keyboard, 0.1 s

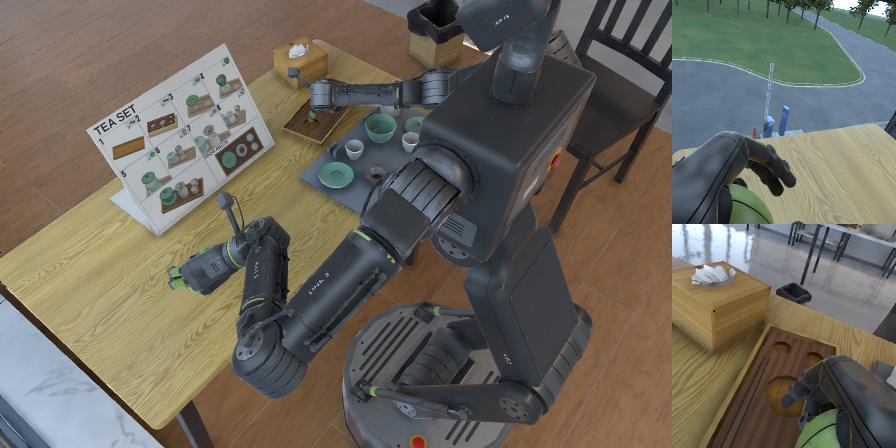R -38 1124 1304, -32 92 24, 54 -3 84, 34, tips 13 12 124, 15 79 125, 6 43 74, -10 40 66, -22 39 59. L -297 1003 682, -53 70 48, 67 0 74, 31, tips 15 -24 124, 24 -70 125, 6 -70 125, -10 -40 66, -21 -39 60. Base. Camera 1158, 1 78 62, 100 -1 0

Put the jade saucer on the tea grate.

R> d1 r12 s5 q1 x3 thumb 1 0 0
